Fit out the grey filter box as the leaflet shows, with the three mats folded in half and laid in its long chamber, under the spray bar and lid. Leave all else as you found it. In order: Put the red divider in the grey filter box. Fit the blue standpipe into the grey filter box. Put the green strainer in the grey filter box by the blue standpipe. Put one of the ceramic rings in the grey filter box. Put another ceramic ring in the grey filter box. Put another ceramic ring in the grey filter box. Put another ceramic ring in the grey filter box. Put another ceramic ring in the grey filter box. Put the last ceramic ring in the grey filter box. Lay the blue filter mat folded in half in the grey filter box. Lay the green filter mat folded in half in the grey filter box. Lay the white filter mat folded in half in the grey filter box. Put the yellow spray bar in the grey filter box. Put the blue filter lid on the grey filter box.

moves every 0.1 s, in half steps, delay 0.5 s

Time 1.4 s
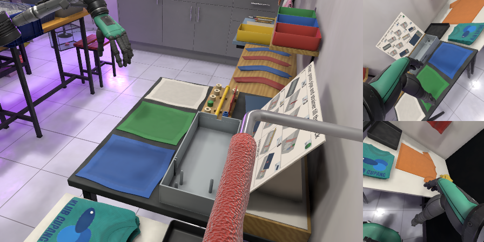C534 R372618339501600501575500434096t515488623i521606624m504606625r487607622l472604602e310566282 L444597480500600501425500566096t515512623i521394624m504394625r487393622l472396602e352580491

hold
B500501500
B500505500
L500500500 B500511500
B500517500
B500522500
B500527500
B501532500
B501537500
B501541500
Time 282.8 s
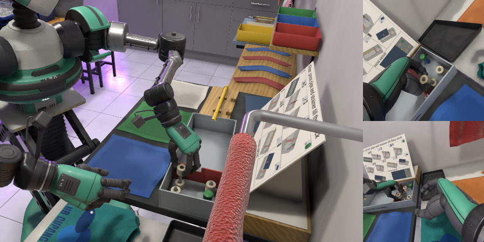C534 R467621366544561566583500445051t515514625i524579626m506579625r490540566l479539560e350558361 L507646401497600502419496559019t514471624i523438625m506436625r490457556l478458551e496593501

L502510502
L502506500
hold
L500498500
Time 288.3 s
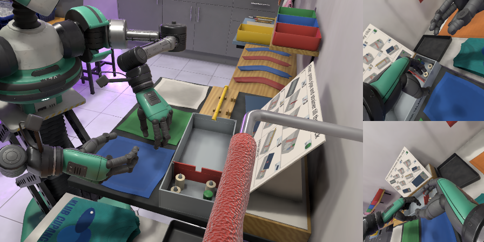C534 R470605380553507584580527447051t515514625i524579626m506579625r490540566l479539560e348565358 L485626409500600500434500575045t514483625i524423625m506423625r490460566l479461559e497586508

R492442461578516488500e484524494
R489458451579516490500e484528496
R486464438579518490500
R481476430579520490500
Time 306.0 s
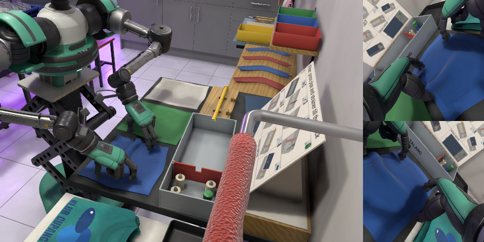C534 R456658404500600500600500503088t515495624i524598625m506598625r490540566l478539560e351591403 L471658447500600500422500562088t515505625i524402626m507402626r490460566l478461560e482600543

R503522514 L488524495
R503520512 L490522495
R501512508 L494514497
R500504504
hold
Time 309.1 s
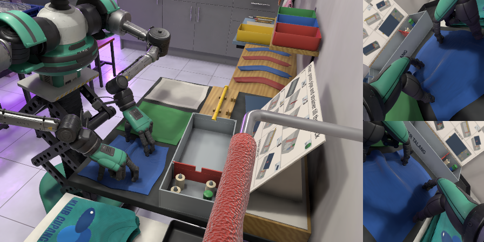C534 R457662407500600500600500503085t514496625i523595626m506597625r490540564l479540558e352593403 L469664447500600500422500563091t515506624i524400625m506401625r490460566l478461560e481603541

Rt501511494i499478495m499482497r500501497l500501498 Lt500494500i500506500m500499500
Rt499498501i500488498m500491500l500501498 Lt501483499i499508500m500507499r500500499l501500499
R496504496t499494503i500493500m500496501l500501498 L500506502t502467495i498516499m500516498r500500497l501500497
R498506496t499494503i500495500m500497501r499501499l500501498 Lt504456489i498522497m499525496
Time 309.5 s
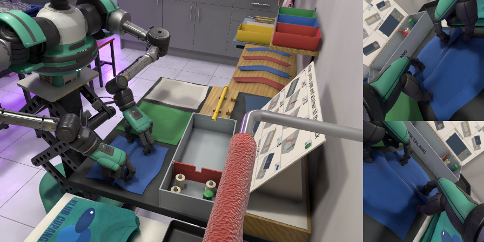C534 R456662407500600500600500503031t515531625i522577626m506576623r490540560l479540555e352593403 L469664446500600500422501563071t515496624i524410625m506408625r490460566l478461560e481603541

Rt499495502 Lt503465489i498521496m499522496r500500497l501500497
Rt499496501r500502500 L500506502t501486496i499516497m500513498r500500497l501499497
Rt499497501r500501501l501499501 Lt499503503i500508499m500505500
Rt499497501i500498500m500500501r500500502l501499503 L500506502t498509505i500505500m500502501r500500497l500500498
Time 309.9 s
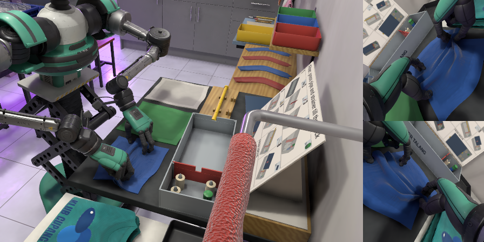C534 R457662407501600500600499503007t517542619i523565624m506563623r490541557l478541552e352593402 L469664446500600500422501563063t515491624i524416625m506409625r490460566l479461559e481603541

Rr500499503l501499503 Lt498510505i500503500m500501501l500500498
Rt500498501i500499500r500499503l500499503 Lt499509504i500503500m500500501r500499497l500500498
Rr500499503l500499503 Lt499507503i500502501m500499502l500499498
Rr500499503 Lt499506502i500501501l500499499
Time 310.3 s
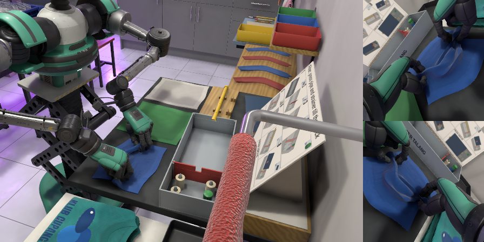C534 R457662407501600500600499503012t516535622i523562625m506562624r490542556l478542551e352593402 L469664446500600500422500563003t518452616i523434623m506433622r490460562l479461556e481603541

Rl501500502 L498508502502500502500r499499501l500499501
Li500501500r500499502l500500502
Rt500498501r500500501 L498508502t500504501r500500503l500501503
Rl500500501 Lr500500503
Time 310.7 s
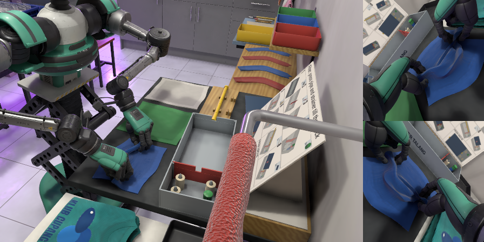C534 R457662407501600500600499503015t516532623i523562625m506562624r490542560l479540554e352593402 L470664446500600500422501563011t516461621i523435624m506434623r490460559l479460553e481603541

Rr500500501 Lr500501503l501501502
Ri500498500 L498506502t500504501l501500502
R496504496 Lm500498501r500500502
Ll500500501
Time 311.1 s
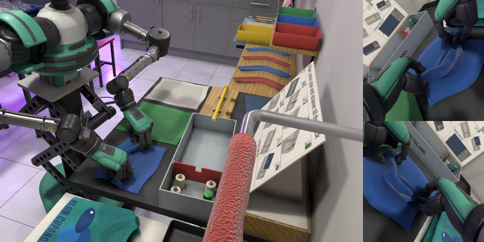C534 R457662407501600500600499503015t516532624i523562625m506562625r490541563l479540557e352593402 L470664446500600499422500562014t515464623i523436625m506434624r490459559l478459553e481603541

Rt499499500m500499501 Lr500500501l500500501
Rm500499500
Li500501500
Rt500501500i500497500m500498500 Lt500501501m500499501
Rt500506499i500495499m500496499r500500499 L498506502t500497500i500504499m500501500r500500499
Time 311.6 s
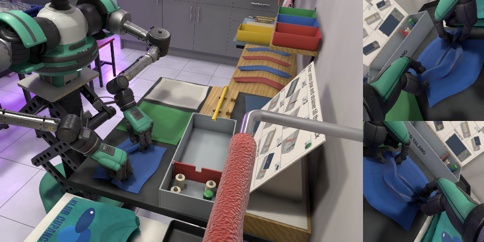C534 R457662407501600500600499503015t516532624i523562626m506562625r490541564l479540558e352593403 L470664446500600500422500563016t515466623i523435625m506434624r490459563l479460557e481603541

R496504498t501510497i499493498m500494498r500500497l500500498 L498504502t500493498i500506498m500503499r500500497l500500498
Rt501510497i499493498m500493498 Lt500493498m500504499
Ri499493498r500500497l501501498 Li499505499r500500497l501499498
R496502498r500500497l501501498 Lr500500497l501499498
R496502498l501501498 Ll501499498
Rr500501497l500500498 Lt501496499i500504499m500503499r500499497l500500498
Rl500500498 Ll500500498
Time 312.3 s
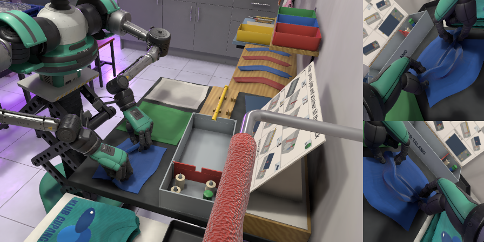C534 R457662407501600500600499503009t516537623i524560626m507561625r490541561l478540556e352593403 L470664446500600500422500563011t515462622i524438624m506435624r490459561l478460556e481603541

Rl500500498 Lm500504499
Rr499501499l500501498 L498502502r499499499l500499498
Rr499501499
Lr499499499
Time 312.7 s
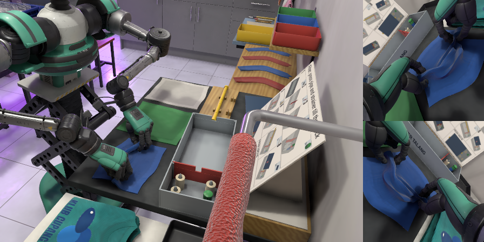C534 R457662407501600500600499503008t516537623i524560626m507560625r490541558l479541553e352592403 L470664446500600500422500563008t516461622i523439624m506436624r490459558l479459553e481603541

Rr500501499 Lr500499499
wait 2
R498498498 L498498502
R498494498 L498494502
R498492498 L500490502t500496499
R498490498t500507498i499494498m499495498 L500488500i499503500
R498490498 L500490500m500502500
R500490498i499494498 L500492500m500503500
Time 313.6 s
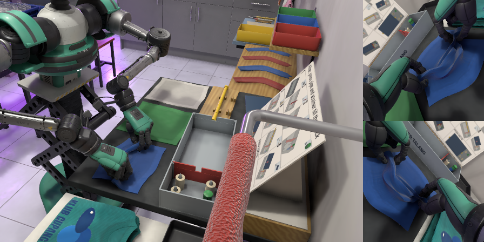C534 R457662407501600500600499503008t516537623i524560626m507560625r490543556l478542551e352592403 L470664446500600500422500563007t516460622i524440624m506436624r490457556l478458551e481603541

R500492500 L500490500t500495499i500504499
R500490500 L500488500
R500486500m500495498 L500486502t500494498i500504499m500503499
R500480500 L500480502i499505499
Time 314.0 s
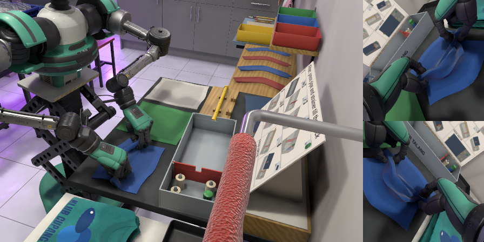C534 R456660406500600500600500503007t516536623i524559625m506558625r490543556l478542551e351592403 L469662446499600500422499563006t516460622i523441625m506438624r490457556l478458551e481603541

R500474500 L500472502t500494498
R500468500i499494498 L500466500
R500464500 L500464500t500493498m500503499
R500464500 L500464500
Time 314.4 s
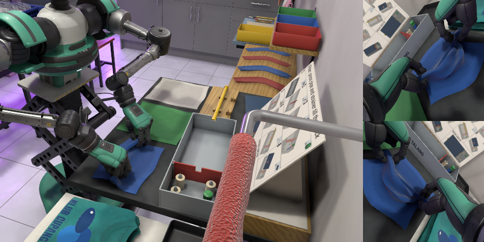C534 R457658406500600500600500503007t516536623i524559625m506558625r490543556l478542551e351592403 L469660446500600500422500563005t516460623i524441625m506439624r490457556l478458551e481602542

R500468500 L500468500e502480498
R500474500 L500474500m499504499
R500484500 L500484500
hold
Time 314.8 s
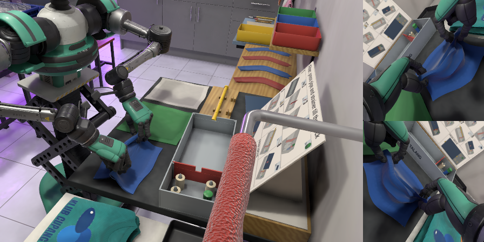C534 R457653406500600500600500503007t516536623i524559625m506558625r490543556l478542551e350591403 L469654446500600500422500563005t516461623i523442625m506440624r490457556l478458551e482600542

Rt500508498 Li499505499
Lt500492497
Li499506498
hold
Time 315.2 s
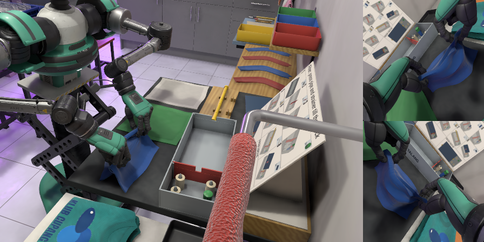C534 R457647406500600500600500503007t516536623i524558625m506558625r490543556l478542551e349590403 L469648446500600500422500563004t516460623i523442625m506440624r490457556l478458551e482597542

R500498500 L500498502
R504486502 L504486504
R508470505 L507470507
R513450509498500500500 L513452509
R517440512 L517440514500498500500
R523440516 L522440518500498498500
R530450521500498500500 L528450523
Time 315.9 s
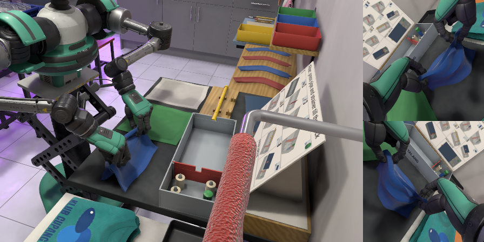C534 R457647406500600500600500503007t516536623i524558625m506558625r490543556l478542551e350590403 L469648446499600500422499563004t516461623i523442625m506440624r490457556l478458551e482596542

R541466530498498498500 L537464528500498498500e515478534
R549480535498498496500 L545476535500498496500
R554488540498498496500 L552486539498498496500
R556492542498498496500 L554490544498498496500
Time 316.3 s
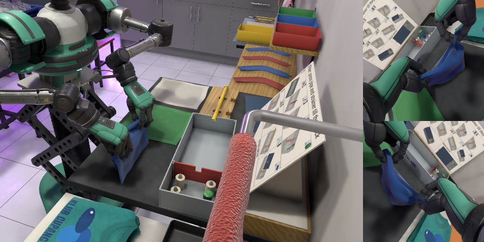C534 R460636408500600500600500503007t516536623i524559625m506558625r490543556l478542551e353589402 L472637449500600500422500562004t516461623i523442625m506440624r490457556l478458551e484592545

R558494544498498496500e559502498 L556494544498496496500
R556494542499498494500 L556494544499496494500
R558494542499496494500 L556494544499498494500
R554496542499496494500 L554494542501498494500e507492553
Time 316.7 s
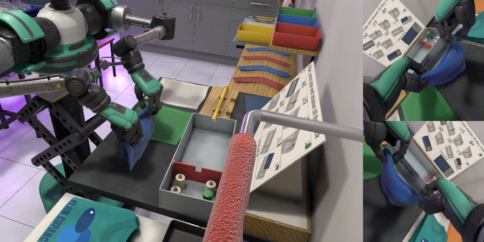C534 R467631413501600499600499504007t516537623i524558625m506558625r490543556l478542551e359590401 L479631454502600500421501561004t516461623i523442625m506440624r490457556l478458551e486589550

R545496535 L545496535500498496500
R532496523498500496500 L532496525
R517498514 L517498514
hold
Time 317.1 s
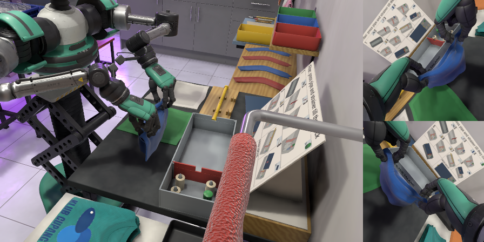C534 R479629422504600498600496505007t516537623i524558625m506558625r490543556l478542551e372591400 L490630462505600499420505560004t516461623i523442625m506440625r490457556l478458551e489589561

R500500500
hold
hold
hold
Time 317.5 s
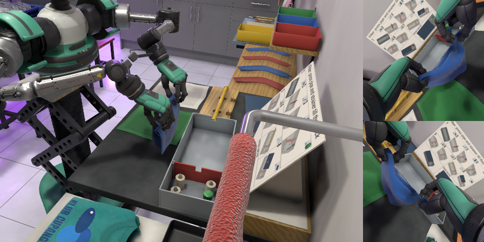C534 R489628429507600498600493507007t516537623i524558625m506558625r490543556l478542551e382592402 L500629469508600498419507559004t515461623i523442625m506440625r490457556l478458551e490588569

hold
hold
hold
hold
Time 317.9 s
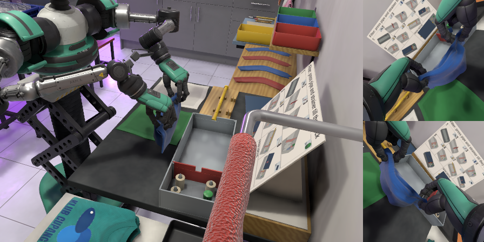C534 R489628429508600497599492507007t516537623i524558625m506558625r490543556l478542551e383592402 L501629470508600498419507559004t515461623i523442625m506440625r490457556l478458551e490588570

hold
R506502497500498498500 L506502499498500498500
R515506495498498496500 L517506496498500496500
R527512493499500494500 L527512493499500494500
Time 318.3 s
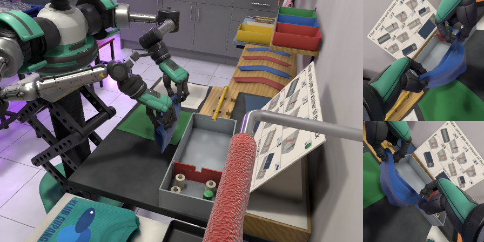C534 R489628429508600497599492507007t516537623i524558625m506558625r490543556l478542551e383592402 L501629470508600499419507559004t515461623i523442625m506440625r490457556l478458551e490588570

R533514491499500494500 L533514491499500494500
R537516490499500494500 L537516490497498494500
R537516490497500492500 L537516490497498492500
R537516490497500492500 L537516490497500492500
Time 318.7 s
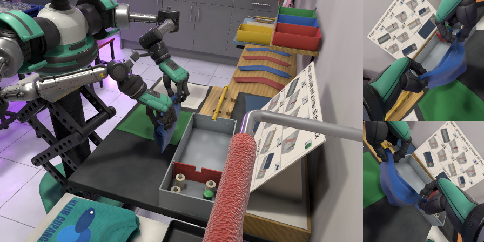C534 R490629429509600497599492507007t516537623i524559625m506558625r490543556l478542551e383593402 L501629470509600498419508559004t516460623i523442625m506440625r490457556l478458551e490589570

R537516490497500492500 L537516490499500492500
R537516490499498492500 L537518490499500494500e499502492
R535518489499500494500 L535520489499500494500
R533522489498500496500 L533520491
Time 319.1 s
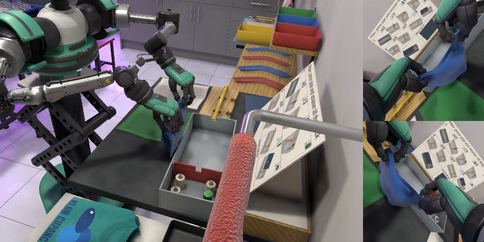C534 R497632427512599496599488507007t516537623i524558625m506558625r490543556l478542551e388595403 L509632467513599497419513558004t515460623i523442625m506440625r490457556l478458551e490591569

R531526491498500496500 L531526491498500496500
R531528491 L531526491
R531528493 L529528493
R529530493 L527530493
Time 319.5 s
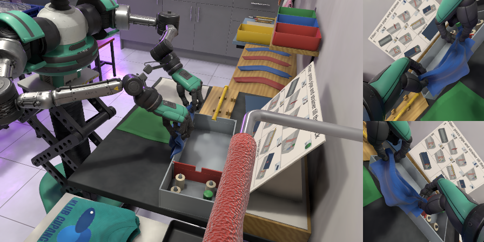C534 R504635425517598495598483508007t516537623i524558625m506558625r490543556l478542551e391597404 L515635466517598496420516558004t516460623i523442625m506440625r490457556l478458551e490592568

R527532493e525506513 L527532493
R525534492500500500500 L527532493500500502500
R523532492500500502500 L525534494
R521536494 L523536494500500504500
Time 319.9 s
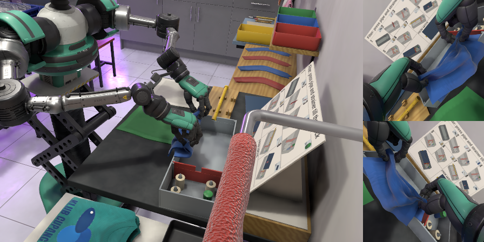C534 R511640422519598494598481508007t516537623i524558625m506558625r490543556l478542551e396599407 L522640463520598495421519558004t516460623i523442625m506440625r490457556l478458551e489594566

R520536496500500502500 L520536496
R517530496500500502500 L516530498500498502500
R510520497500500502500 L510520497502500502500e497504490
R504510498 L506510499e501496494
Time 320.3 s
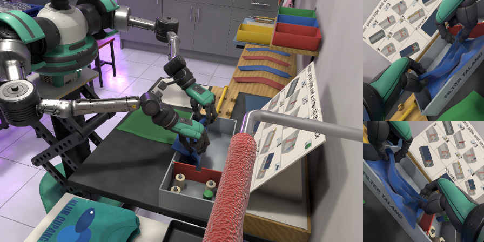C534 R517646421519598494598481508007t516537623i524558625m506558625r490543556l478542551e401601410 L528647462519598495421519558004t516460623i523442625m506440625r490457556l478458551e489597563

L502502500500500500500
R500500500
hold
hold
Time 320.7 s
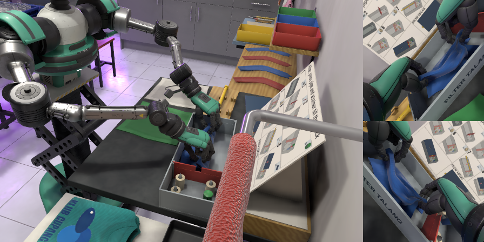C534 R521654419517598495598484508007t516537623i524558625m506557625r490543556l478542551e407604413 L532655461517598496420516557004t516460623i523442625m506440625r490457556l478458551e488600560

hold
R504500498 L504500498
R508502499 L508502497
R512502497 L510502497
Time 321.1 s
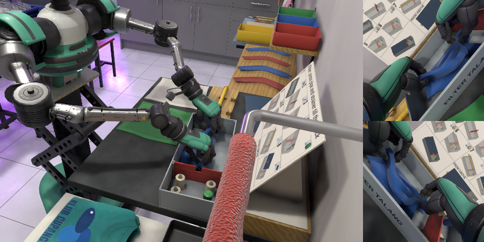C534 R522655419517598495598484508007t516537623i524558625m506557625r490543556l478542551e407604413 L533656461517599496420516558004t516460623i523442625m506440625r490457556l478458551e488600560

R512502497 L510502497
R510500497i499494498 L510502497
R510500497 L510502497
R510502497 L512502497
R510504497 L512502497
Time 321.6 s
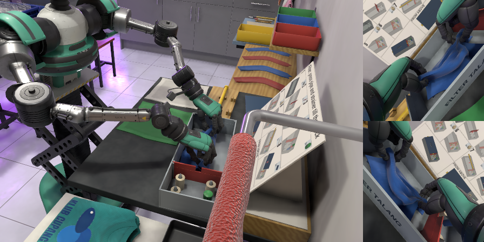C534 R523655419517598495598484508007t516537623i524558625m506557625r490543556l478542551e408604414 L534656460517599496420516558004t516460623i523442625m506440625r490457556l478458551e488600559

R510504497 L510502497
R510504497 L508502497
R510502497 L508504497
R510504497 L510504499
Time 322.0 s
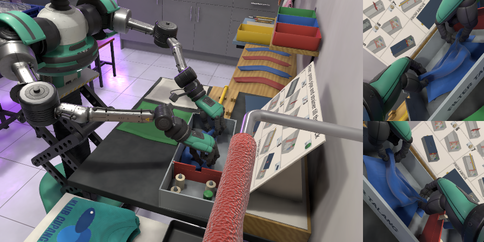C534 R525656418517598495598484508006t516537623i524558625m506557625r490543556l478542551e410605416 L536656460516599496420516558004t516460623i523442625m506440625r490457556l478458551e487600558

R510504497 L510504499
R510506499 L510506499
R508506497 L508508497
R508506499 L510506497
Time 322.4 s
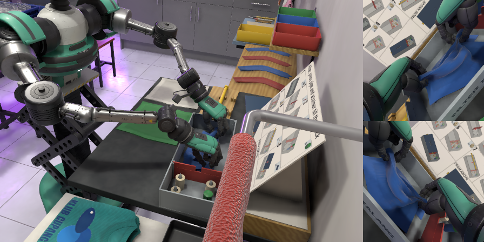C534 R527657418517598495598484508006t516537623i524558625m506557625r490543556l478542551e412605418 L538657459516599496420516558004t516460623i523442625m506440625r490457556l478458551e487600556

R508506497 L508506497
R510508497 L508506499
R508510497 L508508499
R506508499i499494498 L508504499
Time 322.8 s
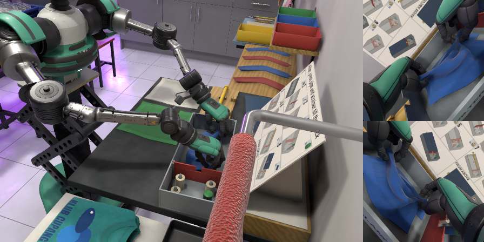C534 R529658417516598495598484508006t516537623i524558625m506557625r490543556l478542551e415606420 L540658459516599496420516558004t516460623i523442625m506440625r490457556l478458551e486601555

R500500500 L500498500t500493498i500505498
hold
R500502500
hold
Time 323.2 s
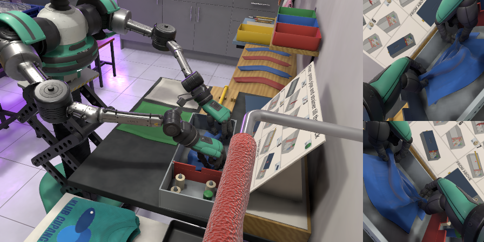C534 R531659417517598495598484508006t516537623i524558625m506557625r490543556l478542551e417606422 L542660458516599496420516558004t516460623i523442625m506440625r490457556l478458551e486602553

hold
hold
R496490502 L498488502t500497499i499503499m500501499
R490476503 L492472503t500498500i499502500r500500501l500500501
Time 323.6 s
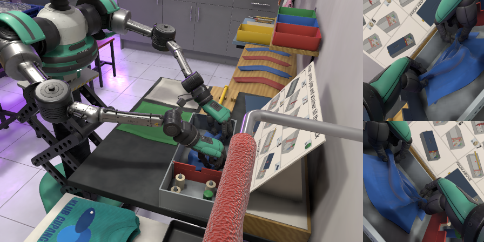C534 R531659417517598495598484508006t516536623i524558625m506557625r490543556l478542551e417606422 L542660458517599496420516558004t516460623i524442625m506441625r490457556l478458551e486602553

R485456505t500507498 L485454505m500501500r500501502l500501502
R481440508502500502500t499503499i499496499m500498499 L481442506r500501503
R479432508r500500501l500499501 L479434506500500502500i499503499l501501502
R477432506502500502500r500499502l501499502 L477434506t500497499i500504499m500502499
R477436506t500503499i500497499r500499502 L477436506e507468515
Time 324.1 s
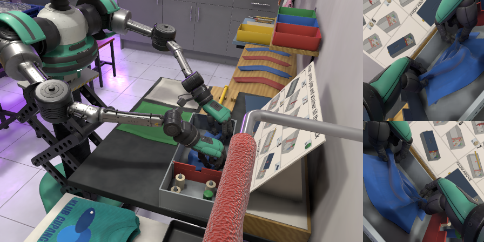C534 R531658417517598495598484508006t516536624i524558625m506557625r490543556l478542551e416605420 L542658458517599496420516558004t516461623i524442625m506440625r490457556l478458551e486601554

R479434506502500504500t500505499 L479436506502500504500e505466513
R477436506t500504499 L477438508i499503499e505468511
R473438507502500504500r500500501l500500501 L473440507502500504500t500496499
R465446509502500504500 L467446511502500504500
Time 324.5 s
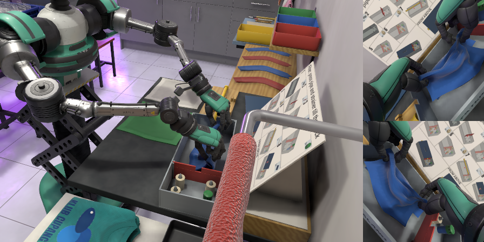C534 R527646418516599495598484508007t516535624i523558625m506557625r490543556l478541551e412601416 L538647459516599496420516558005t516461624i523442626m506440625r490458559l478460553e488596558

R459450510502500504500t500505499e474472479 L461450510
R453458511502500504500t500506498i499496499m500497499r500500499 L453458511502500504500
R447464511501500506500t500507498l500500499 L449464511501500506500
R441474506501500506500t500508498i499495499m499496499r500501498l500501498 L443474508501500506500
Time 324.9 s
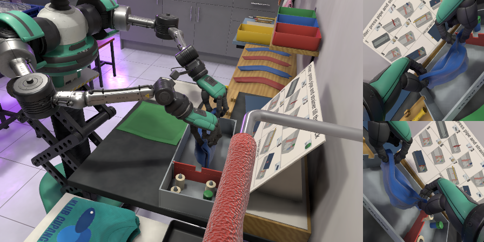C534 R523635420514599496599486508007t516535624i524557625m506557625r490542558l479541553e409597413 L534635460514599496420514558005t516461624i524443626m506440625r490458559l479460554e489591560

R438484502501500506500t500510497i499494498m499496498 L441482504501502506500e500486504
R436492496503500506500m499495498r500501498 L438492498503502506500
R435498491503500508500t500511497i499494498m500495498 L436496494503500506500
R433504487503502508500l500500499 L433502489503500508500
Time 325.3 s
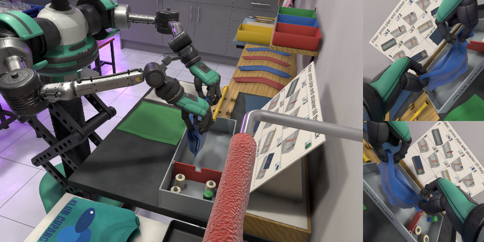C534 R515625422512599497599488508007t516535624i524558625m507557625r490542559l478541553e404592409 L527625462512599497419512558005t516461624i524443626m506440625r490458559l479460554e490587563

R433502487503502508500 L435502488501502508500
R433500487501502508500i499493498 L435504490501502506500
R435502490501500506500 L435504490501502506500
R435506488501500506500t500511496 L435504488501502506500e496494478
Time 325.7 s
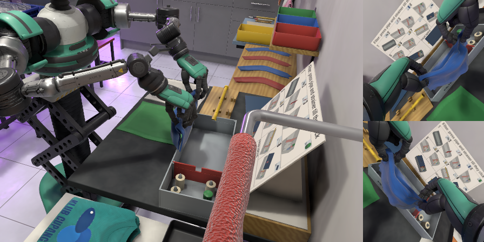C534 R503621423508600498599492507006t516535624i524557625m506556625r490543557l478542552e394590405 L515621463508600497419508558005t516461624i524443626m506440625r490458559l479460554e489585564

R433510483501502506500t500512496m500495498 L435508486502502504500
R436512482 L435512484502502502500
R436514482 L437516482502502502500
R436516482502502500500t500510497 L439518482
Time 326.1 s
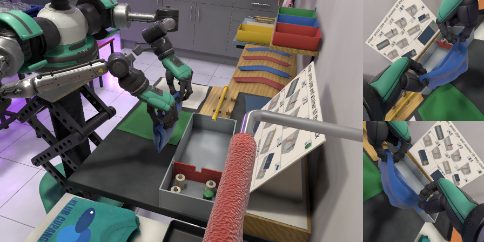C534 R489621420503600499600497506006t516536624i524557626m506556625r490543556l478542551e383590402 L501622461503600499419504559005t516462624i524443626m506440625r490458559l479460554e489585561

R437518482t500511497m499495498 L439520482
R438518480t500512496 L438520480500502500500
R438520480500502502500t500511497 L438520480
R436518480t500510497 L438520480500504500500e486502462
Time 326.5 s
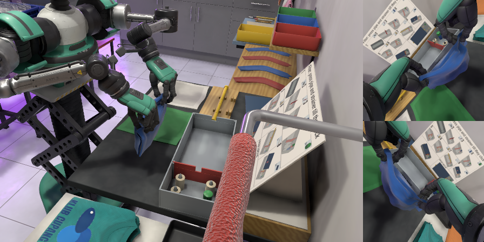C534 R475623418500600500600500505006t516535624i524556626m507556625r490543556l478542551e370590400 L488623458501600499420501560005t516462624i524443626m506440625r490458559l479460554e488585556

R438518480t500506498i499496499m500497499l501500501 L441518482
R449514483500502500500r500499502 L451514485
R463512488l501499502 L465512488
R480506494r500499502 L482506494
